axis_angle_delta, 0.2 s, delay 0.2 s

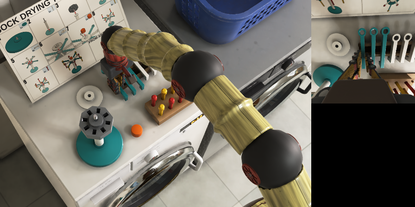R 740 -186 47, -1 1 -100, -23 -97 0, 11. Base. Camera 253 343 1496, 22 -35 -91, -78 -62 5

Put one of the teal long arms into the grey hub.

position: 0.1 0.0 1.2; gripper: 0.0
base: 0.0 0.0 0.0
